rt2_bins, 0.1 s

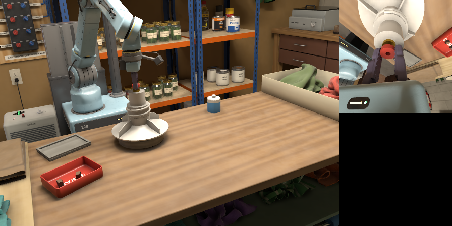R 562 96 213, 0 0 -100, 92 -39 0, 25. Base. Camera 1591 -224 521, -86 37 -37, 42 91 -6

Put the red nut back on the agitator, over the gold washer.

0 127 126 128 129 129 85 202 128 128 128
